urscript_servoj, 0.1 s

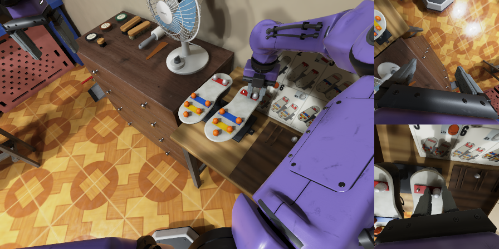R joints 125 50 22 80 -38 -69 -125, 540 -450 167, 0 0 -100, -49 -87 0, 28. L joints 140 -3 23 62 17 -97 51, 588 100 417, 0 0 -100, 0 100 0, 94. Torso joints 811. Base. Camera 111 -238 681, 56 5 -83, -10 -99 -13
servoj([2.1878, 0.8714, 0.3789, 1.4010, -0.6669, -1.1989, -2.1757]) # right
rq_move(180) # right
servoj([2.4505, -0.0548, 0.3983, 1.0734, 0.2993, -1.6860, 0.8922]) # left
rq_move(0) # left
set_torso([0.811])
set_base([0.000, 0.000, 0.0000])

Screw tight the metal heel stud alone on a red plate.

servoj([2.1774, 0.8866, 0.4008, 1.3974, -0.6768, -1.2096, -2.2764]) # right
set_base([0.000, 0.000, -0.0005])
